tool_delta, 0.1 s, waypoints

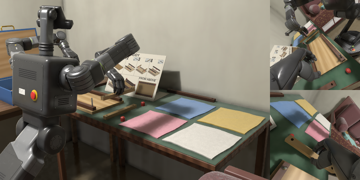R -110 482 1580, -1 100 0, 72 1 -69, 18, tips 16 32 124, 22 65 125, 4 65 125, -12 65 121, -28 62 109. L -436 398 1841, 0 100 1, -72 0 69, 39, tips 15 -20 125, 21 -74 125, 4 -74 125, -13 -75 122, -27 -76 110. Base. Camera 1349, -1 29 96, 100 3 0

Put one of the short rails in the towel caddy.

R492490479500500500485t502526489i499484495m500493497r500497499l500500500 L500500500500500500501t500500500i500499500m500500500r500500500l499500500
